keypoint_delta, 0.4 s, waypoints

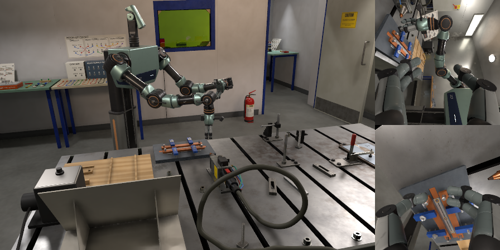R 103 615 1485, 0 100 7, -14 7 -99, 33, tips 0 -26 130, 12 24 131, -12 24 131. L 154 412 1770, -51 4 -86, -8 -100 0, 64, tips 0 41 146, 12 -40 147, -12 -40 147. Base. Camera 707, -1 34 94, 100 4 0

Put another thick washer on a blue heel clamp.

R440500435518502490480500503t500499500i500500500m500500500 L501500499500505501499496501t500499500i500500500m500500500 B500500500
